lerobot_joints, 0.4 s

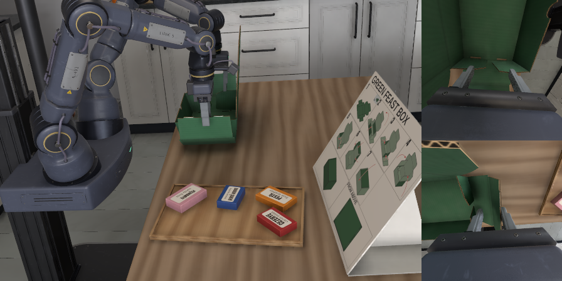R joints -24 30 1 93 -20 67 34, 453 -73 117, 0 0 -100, 0 -100 0, 39. L joints 32 29 47 98 -41 75 -60, 442 236 93, -7 0 -100, -100 -1 7, 78. Torso joints 414. Base. Camera 615 -1375 699, -11 89 -45, 99 8 -8
{"right_j1.pos": -24.4, "right_j2.pos": 30.2, "right_j3.pos": 0.5, "right_j4.pos": 93.0, "right_j5.pos": -20.2, "right_j6.pos": 66.7, "right_j7.pos": 34.2, "right_grip.pos": 35, "left_j1.pos": 31.6, "left_j2.pos": 28.9, "left_j3.pos": 46.5, "left_j4.pos": 98.3, "left_j5.pos": -40.7, "left_j6.pos": 75.1, "left_j7.pos": -60.3, "left_grip.pos": 71, "t1.pos": 414.0, "forward.pos": 0.0, "left.pos": 0.0, "turn_left.pos": 0.0}

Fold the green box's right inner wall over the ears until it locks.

{"right_j1.pos": -17.8, "right_j2.pos": 22.3, "right_j3.pos": 1.4, "right_j4.pos": 96.7, "right_j5.pos": -16.6, "right_j6.pos": 62.3, "right_j7.pos": 24.9, "right_grip.pos": 44, "left_j1.pos": 32.0, "left_j2.pos": 28.5, "left_j3.pos": 46.3, "left_j4.pos": 100.3, "left_j5.pos": -42.5, "left_j6.pos": 70.6, "left_j7.pos": -59.2, "left_grip.pos": 68, "t1.pos": 413.5, "forward.pos": -0.1, "left.pos": -0.2, "turn_left.pos": 0.0}
